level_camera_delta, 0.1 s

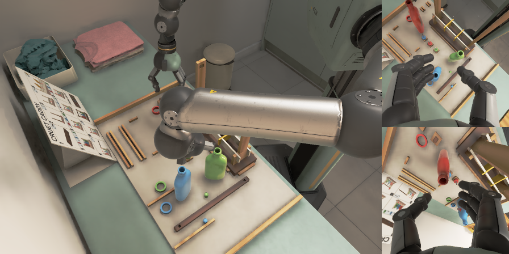R -89 713 704, -4 97 -25, 99 1 -12, 55, tips 0 -38 145, 23 35 146, 0 35 147, -23 35 147. L -2 639 422, 15 84 52, 97 -2 -24, 46, tips 0 33 144, 23 -31 146, 0 -31 146, -23 -32 146. Base. Camera 949, -1 80 60, 100 1 0

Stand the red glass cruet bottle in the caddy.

R494502508498504499501t500501500i500500500m500501500r500501500 L500500499500500500501i500501500m500500500r500500500 B500500500
